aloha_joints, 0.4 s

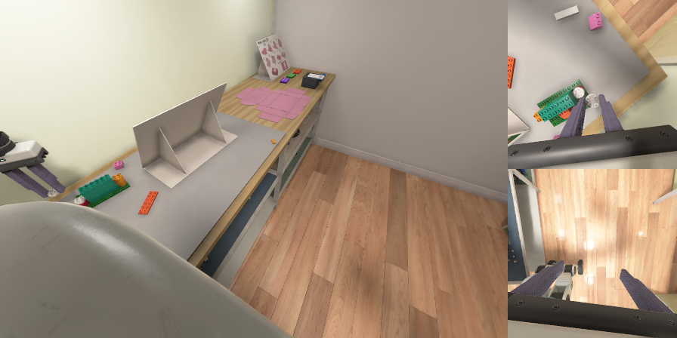R joints 115 79 -87 120 -71 111 -126, 330 -361 307, 0 0 -100, -16 -99 0, 128. L joints 46 112 -88 65 123 -64 0, 121 771 106, 0 0 -100, -82 58 0, 31. Torso joints 393. Base. Head 30 46. Camera 140 40 563, 60 35 -72, 50 -87 0
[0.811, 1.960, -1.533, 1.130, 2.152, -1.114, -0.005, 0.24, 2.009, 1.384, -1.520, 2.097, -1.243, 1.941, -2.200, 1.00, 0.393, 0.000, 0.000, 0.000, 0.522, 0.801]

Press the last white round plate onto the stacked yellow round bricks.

[0.818, 1.905, -1.387, 1.216, 2.001, -1.156, -0.303, 0.01, 2.009, 1.385, -1.520, 2.097, -1.243, 1.941, -2.200, 1.00, 0.393, 0.000, 0.000, 0.000, 0.520, 0.801]
